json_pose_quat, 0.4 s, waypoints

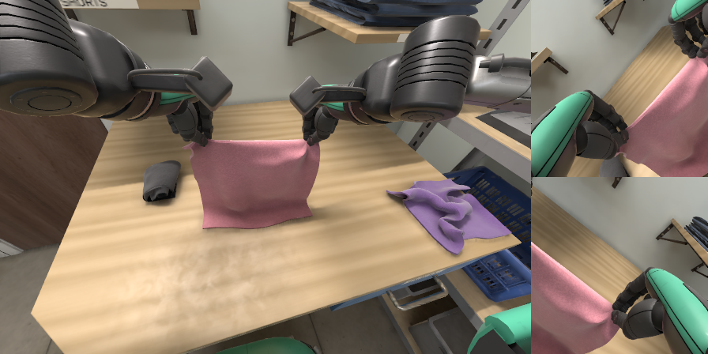R 460 -177 1001, 21 0 -98, 98 4 21, 0, tips 14 43 122, 17 58 126, 4 59 126, -13 51 121, -28 54 109. L 459 22 1023, 19 -8 -98, -90 37 -21, 0, tips 18 -47 122, 20 -60 127, 3 -52 124, -12 -49 122, -28 -51 109. Base. Head -12 36. Camera 170 -18 1232, 66 -17 -73, -20 -98 4
{"right": {"position": [0.460, -0.177, 1.001], "rotation": [0.076, 0.689, 0.717, 0.074], "gripper": 0.000, "thumb": [0.014, 0.043, 0.122], "index": [0.017, 0.058, 0.126], "middle": [0.004, 0.059, 0.126], "ring": [-0.013, 0.051, 0.121], "little": [-0.028, 0.054, 0.109]}, "left": {"position": [0.459, 0.022, 1.023], "rotation": [0.058, -0.553, 0.827, -0.087], "gripper": 0.000, "thumb": [0.018, -0.047, 0.122], "index": [0.020, -0.060, 0.127], "middle": [0.003, -0.052, 0.124], "ring": [-0.012, -0.049, 0.122], "little": [-0.028, -0.051, 0.109]}, "base": [0.000, 0.000, 0.000], "head": [-0.211, 0.630]}

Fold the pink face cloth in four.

{"right": {"position": [0.494, -0.178, 0.967], "rotation": [0.097, 0.689, 0.711, 0.098], "thumb": [0.019, 0.070, 0.108], "index": [0.020, 0.039, 0.118], "middle": [0.005, 0.048, 0.121], "little": [-0.027, 0.054, 0.109]}, "left": {"position": [0.494, 0.022, 0.989], "rotation": [0.076, -0.551, 0.823, -0.117], "thumb": [0.019, -0.071, 0.109], "index": [0.020, -0.036, 0.117], "middle": [0.004, -0.046, 0.121]}}
